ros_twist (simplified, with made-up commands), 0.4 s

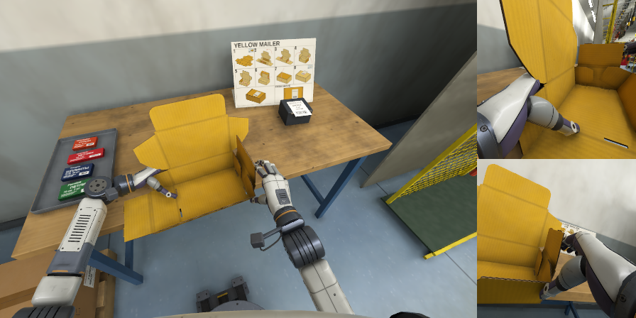R 457 -61 96, 67 41 -62, 70 -7 71, 96, tips 15 -10 124, 20 101 126, 4 102 125, -13 102 122, -27 98 105. L 517 193 30, -1 -79 -61, -79 38 -48, 87, tips 30 4 124, 21 -99 125, 4 -98 125, -12 -98 122, -28 -97 106. Base. Head -2 49. Camera 126 -3 580, 66 -2 -75, -3 -100 0

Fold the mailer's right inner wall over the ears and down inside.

right_twist: {linear: {x: 0.026, y: 0.032, z: 0.012}, angular: {x: -0.10, y: -0.18, z: 0.29}}
right_gripper: {position: 0.082}
right_thumb: {thumb_x: -0.001, thumb_y: 0.024, thumb_z: 0.002}
right_index: {index_x: 0.001, index_y: -0.005, index_z: 0.001}
right_middle: {middle_x: 0.000, middle_y: -0.005, middle_z: 0.000}
right_ring: {ring_x: 0.000, ring_y: -0.008, ring_z: 0.000}
right_little: {little_x: 0.000, little_y: -0.005, little_z: 0.003}
left_twist: {linear: {x: 0.000, y: 0.000, z: 0.000}, angular: {x: 0.00, y: 0.00, z: 0.00}}
left_gripper: {position: 0.096}
left_thumb: {thumb_x: 0.000, thumb_y: 0.000, thumb_z: 0.000}
left_index: {index_x: 0.000, index_y: 0.000, index_z: 0.000}
left_middle: {middle_x: 0.000, middle_y: 0.000, middle_z: 0.000}
left_ring: {ring_x: 0.000, ring_y: 0.000, ring_z: 0.000}
left_little: {little_x: 0.000, little_y: 0.000, little_z: 0.000}
cmd_vel: {linear: {x: 0.000, y: 0.000}, angular: {z: 0.000}}
head: {pan: 0.00, tilt: 0.00}
